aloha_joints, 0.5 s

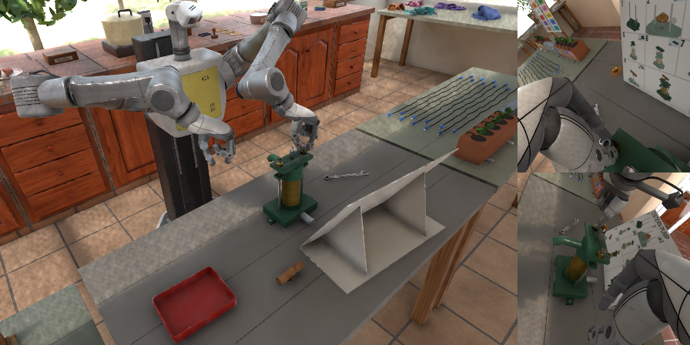R joints 101 82 -79 114 118 -56 -7, 595 -226 264, -1 0 -100, 51 86 0, 12, tips 15 31 135, 17 71 136, 7 47 80, -11 43 71. L joints 127 29 -110 92 107 -90 140, 659 36 226, 0 -1 -100, -41 -91 1, 1, tips 17 -39 134, 17 -63 135, 7 -49 68, -11 -47 60. Torso joints 596. Base. Camera 1269 -652 765, -63 53 -57, 65 76 -3
[2.208, 0.501, -1.927, 1.602, 1.866, -1.576, 2.447, 0.01, 0.017, -0.039, 0.134, 0.017, -0.063, 0.135, 0.007, -0.049, 0.068, -0.011, -0.047, 0.060, 1.756, 1.426, -1.376, 1.993, 2.055, -0.984, -0.118, 0.11, 0.015, 0.031, 0.135, 0.017, 0.071, 0.136, 0.007, 0.047, 0.080, -0.011, 0.043, 0.071, 0.596, 0.000, 0.000, 0.000]

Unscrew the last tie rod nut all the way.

[2.215, 0.493, -1.935, 1.596, 1.870, -1.576, 2.441, 0.00, 0.017, -0.049, 0.131, 0.019, -0.053, 0.132, 0.007, -0.049, 0.068, -0.011, -0.047, 0.060, 1.755, 1.427, -1.377, 1.993, 2.054, -0.982, -0.119, 0.11, 0.015, 0.031, 0.135, 0.016, 0.070, 0.136, 0.007, 0.047, 0.079, -0.011, 0.044, 0.071, 0.596, 0.000, 0.000, 0.000]
